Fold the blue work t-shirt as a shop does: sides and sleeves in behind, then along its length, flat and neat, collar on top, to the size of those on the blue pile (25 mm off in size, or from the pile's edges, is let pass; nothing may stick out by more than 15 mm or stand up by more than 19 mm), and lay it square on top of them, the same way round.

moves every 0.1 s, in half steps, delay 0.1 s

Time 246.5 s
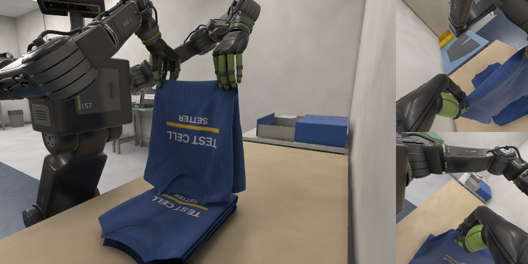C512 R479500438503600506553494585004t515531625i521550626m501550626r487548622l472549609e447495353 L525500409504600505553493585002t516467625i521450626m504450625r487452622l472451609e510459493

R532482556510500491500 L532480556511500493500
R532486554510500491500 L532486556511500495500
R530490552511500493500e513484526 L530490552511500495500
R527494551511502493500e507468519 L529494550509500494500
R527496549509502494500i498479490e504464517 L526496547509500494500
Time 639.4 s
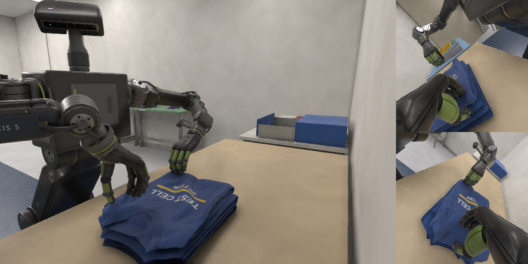C512 R462566375496600493553508585040t515519624i521574625m504574625r488575622l473577609e387517320 L489578449489598483552520583031t515476624i521430625m504430625r487430621l472428609e495523547

L504478499511500493500
L501484498
L500494498501500498500
L498498500
hold
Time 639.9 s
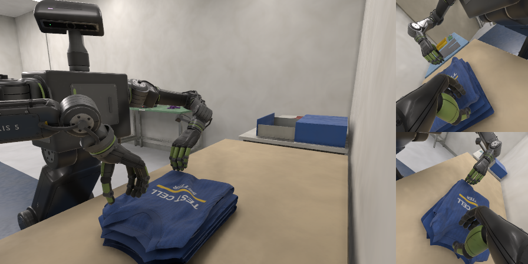C512 R462566375496600493553508585040t515519624i521574625m504574625r488575622l473577609e387517320 L490575449493599488552514584031t515476624i521431625m504430625r487430621l472428609e496523546

L500496500
L507494494502500500500
L518490489
L533484482503500497500
L542482477505500497500
L552484470507500496500
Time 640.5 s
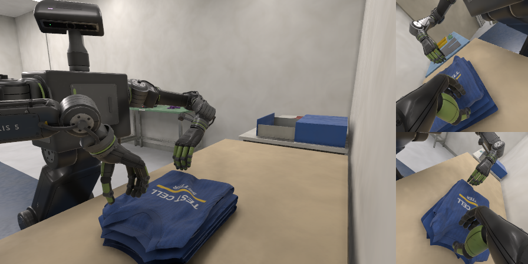C512 R462566375496600493553508585040t515519624i521574625m504574625r487575622l473577609e387517320 L495572445494599490553511584031t515476624i521431625m504430625r487430621l472428609e500525541

L562486466507500494500e535506450
L564490466507500494500e534502448
L566496465507500494500
L564504466505500495500
L562510466503500497500
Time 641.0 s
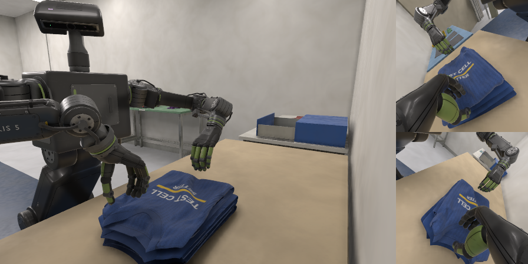C512 R462566375496600493553508585040t515519624i521574625m504574625r488575622l473577609e387517320 L513570436498600497553504585031t515476624i521431625m504430625r487430621l472428609e509527526

L554516470503500497500
L547516474503500495500
L534512481
L524510488501500498500
L511504495
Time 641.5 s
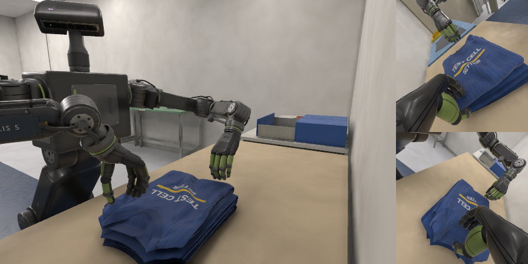C512 R462566375496600493553508585040t515519624i521574625m504574625r487575622l473577609e387517320 L526574429499600499553501585031t515476624i521431625m504430625r487430621l472428609e512529517

L502500500
L498498500
hold
hold
L495502497
L493506496
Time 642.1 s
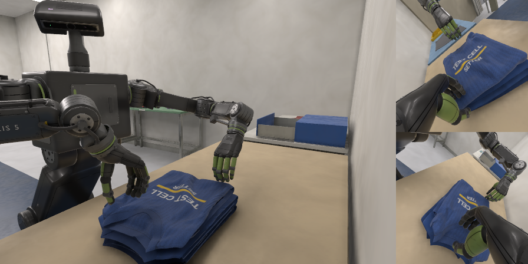C512 R461566375496600493553508585040t515519624i521574625m504574625r487575622l473577609e387517320 L527576428500600500553500585031t515476624i521431625m504430625r487430621l472428609e512530515

L491510496
L493510498
L495508497
L496508499
L496510499
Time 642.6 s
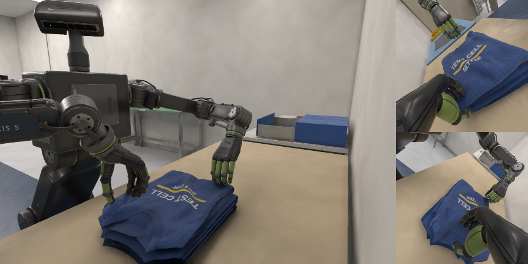C512 R461566375496600493553508585040t515519624i521574625m504574625r488575622l473577609e387517320 L526578427500600500553500585031t515476624i521431625m504430625r487430621l472428609e512531514

L498510500
L500510500
L500508500
L500504500
hold
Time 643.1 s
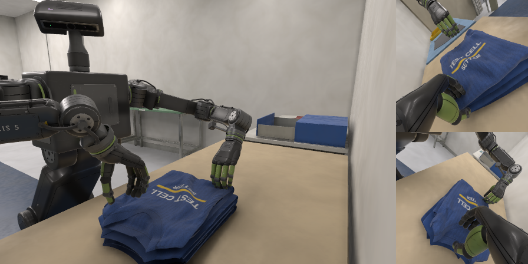C512 R461566375496600493553508585040t515519624i521574625m504574625r488575622l473577609e387517320 L526581427500600500553500585031t515476624i521431625m504431625r487430621l472428609e512532514

Lm499500500
hold
Lm499500501
hold
L500500500
L504500499
L506500499m501500500
L507498496
L507498496e504494491
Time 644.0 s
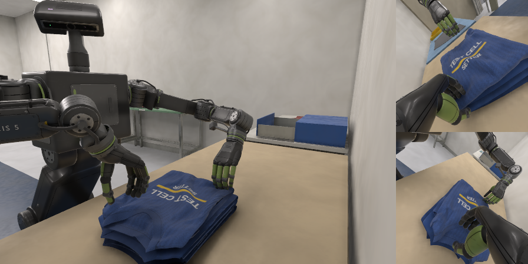C512 R461566375496600493553508585040t515519624i521574625m504574625r488575622l473577609e387517320 L527581426500600500553500585031t515476624i521431625m504431626r487430621l472428609e512532513

L507498496
L507498496
L508500498
L508498498
L507498496m499500499
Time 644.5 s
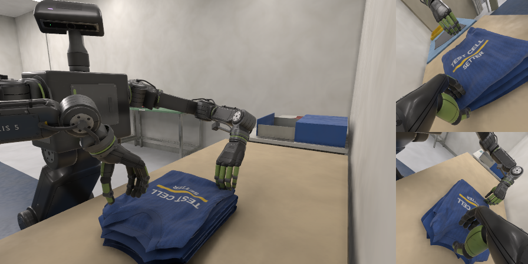C512 R461566375496600493553508585040t515519624i521574625m504574625r488575622l473577609e387517320 L529581425500600500553500585031t515476624i521431625m505431626r487430621l472428609e513532511

L505498497
hold
L500498500m500499500
hold
Li500501501m500499501
hold
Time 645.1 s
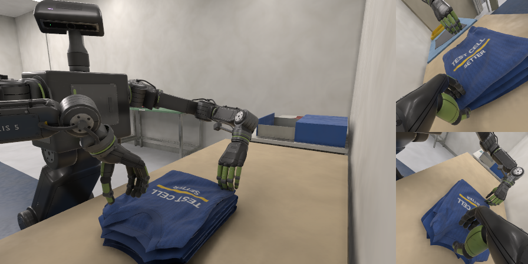C512 R461566375496600493553508585040t515519624i521574625m504574625r487575622l473577609e387517320 L531581424500600500553500585031t515476624i521431626m504430625r487430621l472428609e513532510

hold
hold
Li500500499
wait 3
L498476500
L500454502502500500500
L502446501504500499500
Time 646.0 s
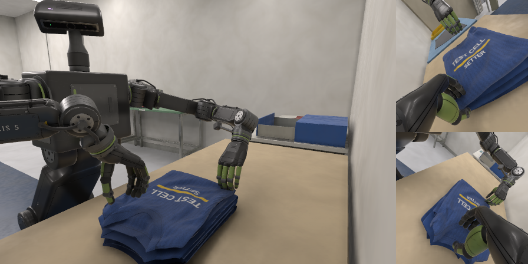C512 R461566375496600493553508585040t515519624i521574625m504574625r488575622l473577609e387517320 L531579424500600500553500585031t515476624i521431625m504430625r487430621l472428609e513531510

L505448503503500497500m500501500
L512448505505500497500
L520448507505500497500
L525450508505500497500
L527454510505500497500e507472486
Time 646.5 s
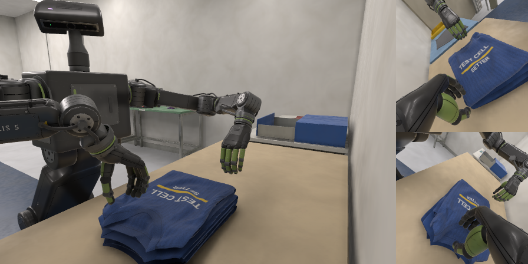C512 R461566375496600493553508585040t515519624i521574625m504574625r487575622l473577609e387517320 L535564426503600504553495585030t515476624i521431625m504431625r487430621l472428609e515524508

L516470506e506476490
Le503490495
hold
hold
L489500507498500500500
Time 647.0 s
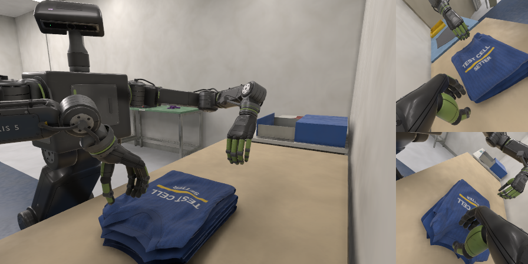C512 R461566375496600493553508585040t515519624i521574625m504574625r487575622l473577609e387517320 L538559427504600506553493585030t515476624i521431625m504431625r487430621l472428609e516521507

L478504512497500503500
L467508516493500504500
L458510521491500504500
L447514528489500507500
L440514531488500509500
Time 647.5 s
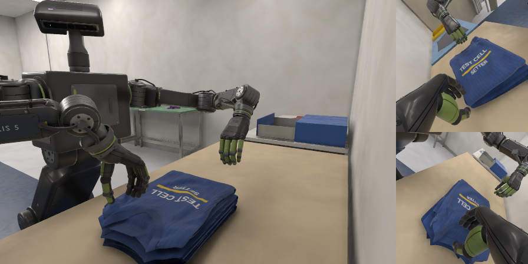C512 R461566375496600493553508585040t515519624i521574625m504574625r487575622l473577609e387517320 L530562430501600500553499585030t515476624i521431625m504431625r487430621l472428609e513524517

L436516532486500510500
L436516532486500510500
L436516532488500509500
L435516531488500509500
L435516531485500508500e465492556
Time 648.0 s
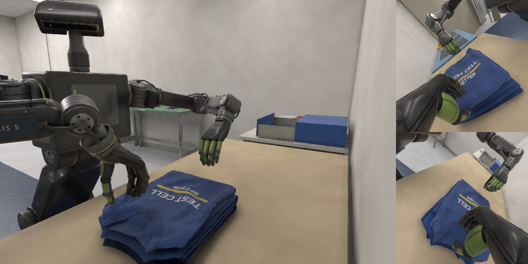C512 R461566375496600493553508585040t515519624i521574625m504574625r488575622l473577609e387517320 L514566438493599489553513584030t515476624i521431625m504431625r487430621l472428609e506527531

L436516532485500508500
L436516532488500509500
L437516530488500509500
L443514527488500509500
L452512522489500507500
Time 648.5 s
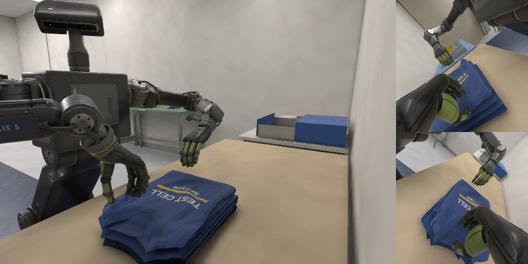C512 R461566375496600493553508585040t515519624i521574625m504574625r488575622l473577609e387517320 L495571447485596476551528581030t515476624i521431625m504431625r487430621l472428609e494523548

L465508517493500504500
L476504512497500503500
L485502506499500502500
hold
hold
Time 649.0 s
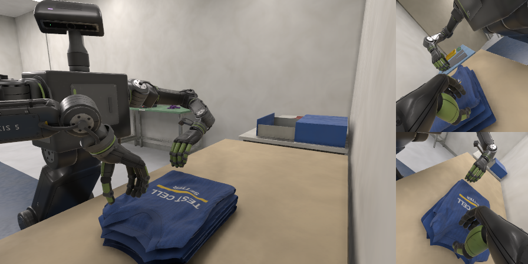C512 R462566375496600493553508585040t515519624i521574625m504574625r487575622l473577609e387517320 L488573450482594471550534580030t515476624i521431625m504431625r487430621l472428609e491521551

hold
R490502500 L499500502503500497500
R480506501 L499502502509500494500
R477510499 L497504503513502493500
R479510499 L497504503513502493500
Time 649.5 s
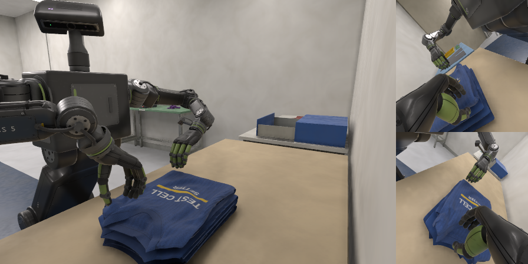C512 R459567375496600493553508585040t515519624i521574625m504574625r488575622l473577609e384517320 L488574451485596477551528581030t515476624i521431625m504431625r487430621l472428609e492521551

R482512500502500500500 L499504502513500493500
R482512500 L499504502511500493500
R482512500 L496506501510500491500
R482512502 L496506501512500491500
R484514504 L496506501513500493500
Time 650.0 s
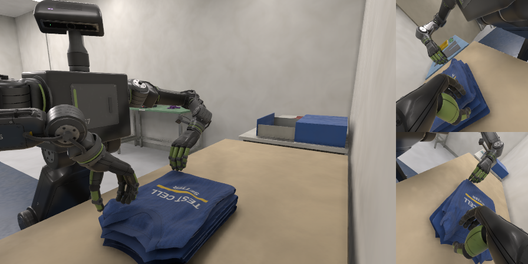C512 R454571375496600494553507585040t515519624i521574625m504574625r488575622l473577609e380518320 L488576451491599486553516584030t515476624i521431625m504431625r487430621l472428609e493522549

R486514503 L496506501511500493500
R486516503 L496506501511500493500
R486518503 L496508501511500493500
R486516503 L496508501509500494500
R487512505 L496506501509500494500
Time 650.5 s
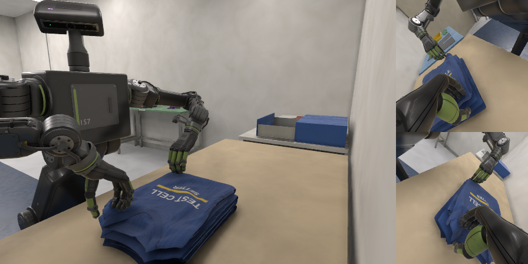C512 R451576376496600494553507585040t515519624i521574625m504574625r487575622l473577609e377520321 L488579452498600498553503585030t515476624i521431625m504431625r487430621l472428609e496524546

R485510506 L498506500
R482508509 L498506500
R480506511 L498506500
R480504511 L498504500i500499500
R480504511 L498504500
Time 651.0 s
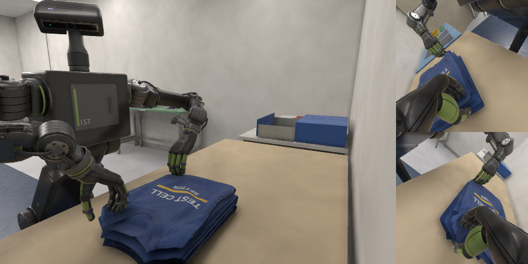C512 R447578378496600494553507585040t515519624i521574625m504574625r488575622l473577609e375521321 L488581452500600500553500585030t515476624i521431625m504431625r487430621l472428609e496525545

R480504511
R480504511 Lm500499500
R480504511
R480502509
R482502509
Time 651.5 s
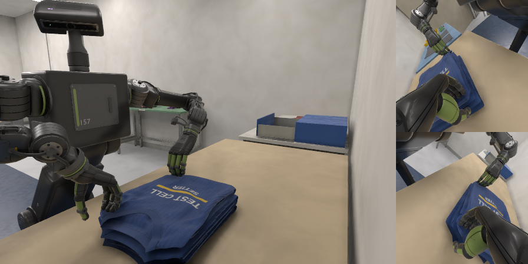C512 R441580381496600494553507585040t515519624i521574625m504574625r487575622l473577609e370521321 L488581452500600500553500585031t515476624i521431625m504431625r487430621l472428609e496525545

hold
R496500501
Li499500501
R498498500
Lm501500500
R498504500e504492499 L499504502
R500508500e504496499 L500506502
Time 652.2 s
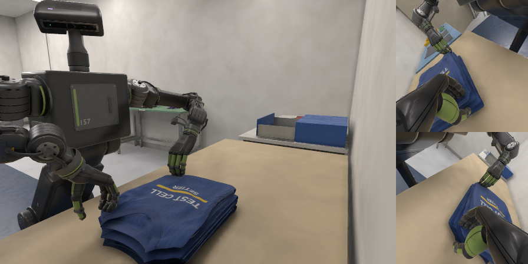C512 R440580382496600494553507585040t515519624i521574625m504574625r487575622l473577609e370520321 L488581452500600500553500585030t515476624i520431626m504431625r487430621l472428609e496525545

R500504500 L500506500
Li501499499
hold
Lm499499500r500500501
Rm500500501
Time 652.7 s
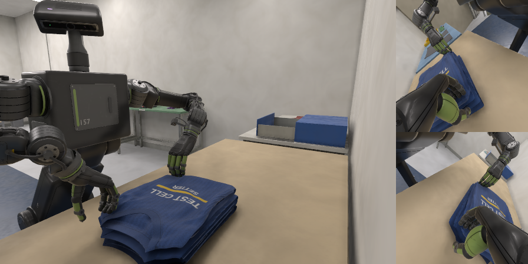C512 R440581382496600494553507585040t515519624i521574625m504574625r487575622l473577609e370520321 L488582452500600500553500585030t515476624i521431625m505431625r487430621l472428609e496526545

hold
hold
R500484500 L499490502
R500468500 L499478502i500499501
R498464500 L500474500
R498468500 L498478500i500501500
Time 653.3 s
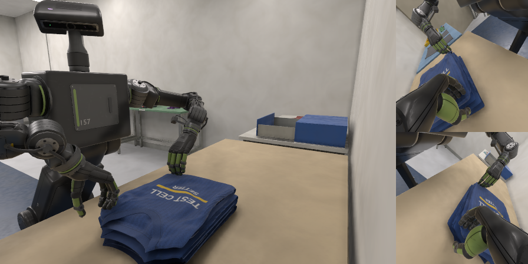C512 R440577382496600494553507585040t515519624i521574625m504574626r487575622l473577609e369519321 L488579452500600500553500585031t515476624i521430626m504430625r487430622l472428609e496525545

R500474502 L498482500495500503500m500501500
R504478499 L500486502489500507500
R510480498 L500490502487500507500
R516480496 L498492500487500507500
R519480495 L500492500487500507500
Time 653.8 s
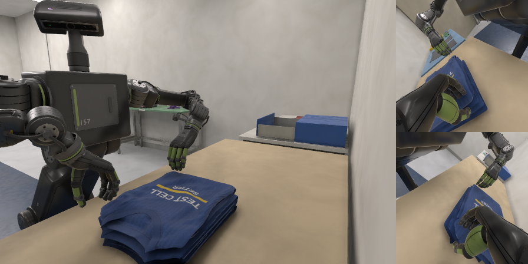C512 R442570381496600494553507585040t515519624i521574625m504574626r487575622l473577609e371517321 L488575452495599491553510584030t515476624i521431625m504431625r487430622l472428609e494522548

R523482494 L502492500488500509500
R529486493 L502494500488500509500
R533486492 L500494498485500508500
R537488491 L500496498485500508500
R539490490 L500496498487500507500
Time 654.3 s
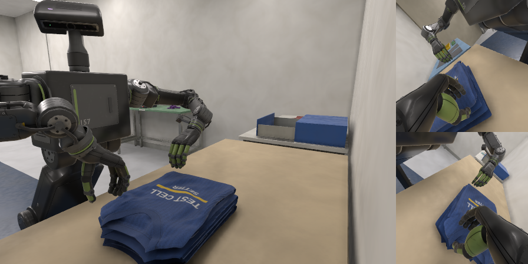C512 R451566379496600494553507585040t515519624i521574625m504574626r488575622l473577609e378517320 L488574451487597479551525582030t515476624i521431625m504431625r487430622l472428609e492521551

R543494489 L500498498488500509500
R541496490 L501498498487500507500
R525496494e523492501 L500498498493500504500
Re506492500 Le502496500
hold
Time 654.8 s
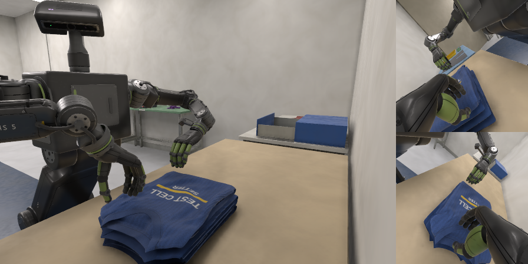C512 R459566377496600494553507585040t515519624i521574625m504574626r487575622l473577609e385517320 L489574450482594471550534580030t515476624i521431625m504431625r487430622l472428609e491522551

hold
hold
hold
R500498494t500490500i500511500m500510499r500510500l500509500 L508496500t500512500i500488500m500487500r500489500l500488500
R502496485501500498500 L520492497t500514500i500485500m500485500l500485500
R504492476503500497500 L532488494502500500500t500512500r500489500
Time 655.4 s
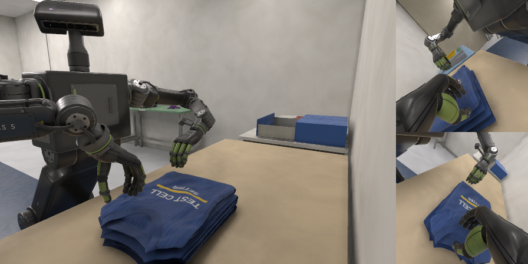C512 R459565376496600494553507585050t515514624i521579625m504580625r487580622l473583610e385516320 L490573450482594471550534580042t515482625i521425625m504424625r487425622l472421609e492521551

R505490470503500497500l500502500 L544488493r500493499
R507490463503500497500l500501500 L554486493503500497500
R510488458505500497500 L562482491
R510486456505500497500 L565480490503500497500r500499500
R510488456505500497500 L568482491
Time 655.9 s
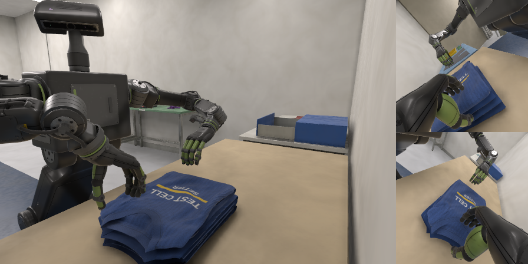C512 R462563367499600499553501585060t515509624i521584625m504584625r487585622l473587609e381517320 L504569448483595473550532580059t515490624i521416625m504416625r487415621l472413609e497525544

R510488456505502497500 L566482492503498497500
R510488456505500497500 L564482490
R510488456505500497500 L565480490503500497500
R510486456505500497500 L565482490e531496457
R512486456505500495500 L566482492503500497500e527498458
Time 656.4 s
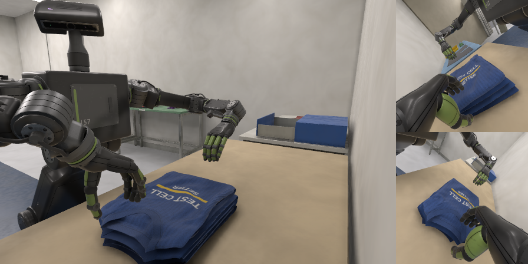C512 R465560356502600504553496585060t515509624i521584625m504584625r487585622l473587609e380517320 L521565445484596475550529581059t515491624i521416625m504416625r487415621l472413609e502527537

R512488456505500495500 L566480492503500497500e526502454
R510488456505500497500 L566482492503500497500e527500450
R508488459505500497500 L564482490503500497500e526494448
R509488463503500497500 L556482492503500497500
R508490467503500497500 L548484494
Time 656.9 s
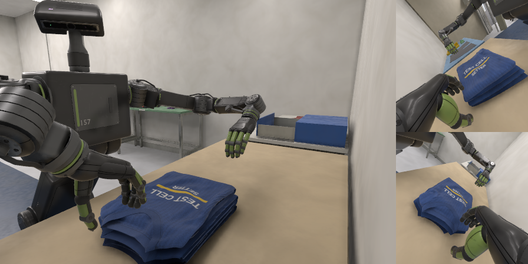C512 R468557342506599510552488584060t515509624i521584625m504584625r487585622l473587609e381517320 L542560442486597478551526582059t515491624i521416625m504416625r487415621l472413609e511526521

R505492478 L536488495501500498500
R502494485 L524492496
R500496492500500500500 L510494500
hold
hold
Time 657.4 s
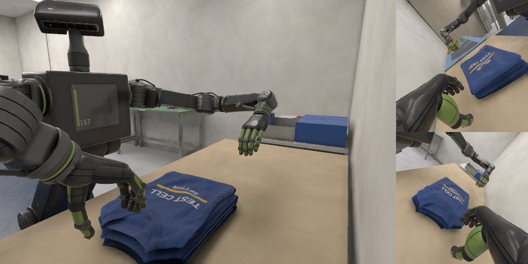C512 R470556337507599511552486584060t515509624i521584625m504584625r487585622l473587609e383518320 L549558441487597479551525582059t515491624i521416625m504416625r487415621l472413609e513525515

L498498500
Rt500495500i500505500m500506500r500506500l500502500 L499498502t500506500i500494500m500494500r500495500l501498500
R494492501t500490500i500510500m500510500r500510500l500506498 L496494507501500498500t500510500i500490500m500490500r500490500l501494499
R488486501498500500500l500507498 L493486514503500497500
R482480500496500501500l500506498 L491478523505500497500l500496499
R478476501497500503500 L487472530507500496500l499497499
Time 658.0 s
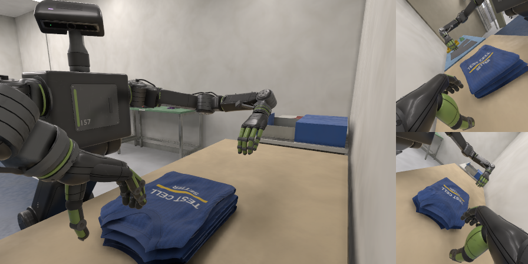C512 R469554337507599511552487584077t515501624i521593625m504593625r487593622l473591609e382517320 L549557443488597481552523582076t515499625i521407625m504407625r487406622l473408608e513524517

R472470503495500503500 L484466537509500494500l499497499
R467466502495500503500e479480499 L484462543511500493500
R467464502495500503500e477476499 L484460545511500495500
R467466500495500503500e482484500 L484460543511500495500
R469466499495500503500 L484460543511500493500
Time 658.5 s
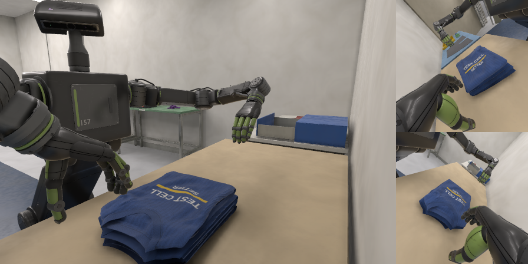C512 R461547337504600506553493585080t515499624i521594625m504594625r487594622l472596607e376513320 L545548453493599489553513584079t515501624i521406625m504406625r487405621l472404607e510519525

R469466499495500503500 L484462543511500493500
R471468501495500503500 L485464539509500494500
R474474502495500503500 L487470532507500496500
R482480502497500503500 L492478525505500497500
R487486499499500502500 L494484518506500499500
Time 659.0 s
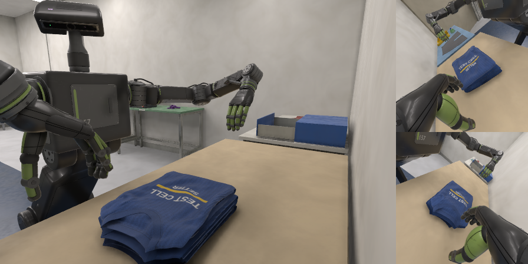C512 R453538337501600500553499585080t515499624i521594625m504594625r487594622l472596607e371510321 L542538465499600498553502585079t515501624i521406625m504406625r487405621l472404607e507514533

R494492500
R496496501 L496496501500500500500
hold
hold
hold
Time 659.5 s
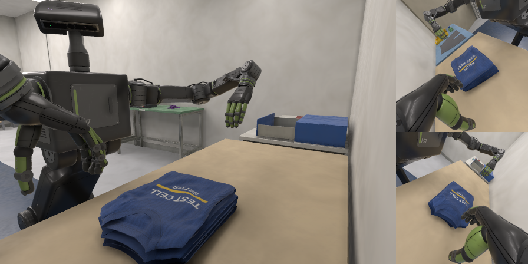C512 R452537337500600500553500585080t515499624i521594625m504594625r487594622l472596607e370509321 L541537467500600500553500585079t515501624i521406625m504406625r487405621l472404607e507514533

R498498500 L499498502
hold
hold
hold
hold
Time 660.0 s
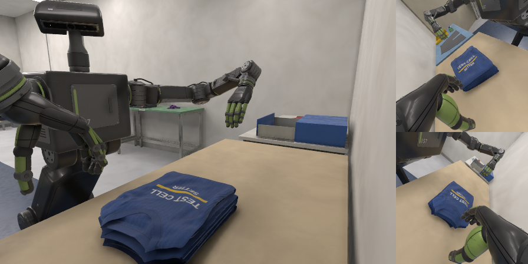C512 R452537337500600500553500585080t515499624i521594625m504594625r487594622l472596607e370509321 L541537467500600500553500585079t515501624i521406625m504406625r487405621l472404607e507514533

hold
hold
hold
hold
hold
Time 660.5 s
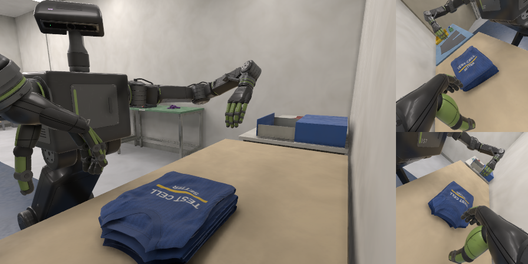C512 R452537337500600500553500585080t515499624i521594625m504594625r487594622l472596607e370509321 L541537467500600500553500585079t515501624i521406625m504406625r487405621l472404607e507514533

done
